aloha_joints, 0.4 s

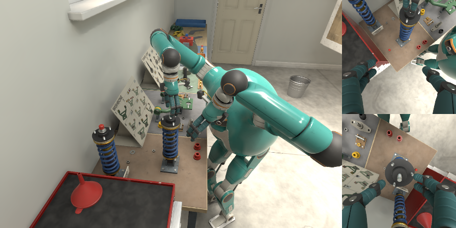R joints 146 50 -88 100 126 -89 -5, 399 -15 365, 0 0 -100, 9 100 0, 60, tips 0 -38 145, 12 38 146, -12 40 147. L joints 122 95 -59 117 -49 91 -105, 380 211 411, 10 -36 -93, -97 -26 0, 100, tips 0 60 145, 12 -57 147, -12 -57 147. Torso joints 417. Base. Camera 741 686 895, -36 -73 -58, -90 44 0
[2.131, 1.665, -1.027, 2.037, -0.862, 1.585, -1.840, 0.79, 0.000, 0.060, 0.145, 0.012, -0.057, 0.147, -0.012, -0.057, 0.147, 2.553, 0.868, -1.530, 1.753, 2.207, -1.550, -0.095, 0.47, 0.000, -0.038, 0.145, 0.012, 0.038, 0.146, -0.012, 0.040, 0.147, 0.417, 0.000, 0.000, 0.000]

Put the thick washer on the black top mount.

[2.131, 1.665, -1.026, 2.038, -0.862, 1.585, -1.840, 0.80, 0.000, 0.060, 0.145, 0.012, -0.057, 0.147, -0.012, -0.058, 0.147, 2.595, 0.863, -1.512, 1.684, 2.247, -1.616, -0.123, 0.46, 0.000, -0.038, 0.145, 0.012, 0.037, 0.147, -0.012, 0.037, 0.147, 0.417, 0.000, 0.000, 0.000]
